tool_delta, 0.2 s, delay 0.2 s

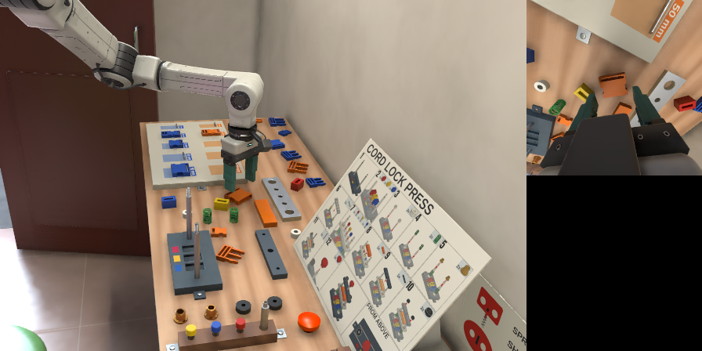R -23 628 1138, 0 100 0, 65 1 76, 65. Base. Camera 681, 3 47 88, 100 -6 0

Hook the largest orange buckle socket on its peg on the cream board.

R500500539500500499483 B500500500
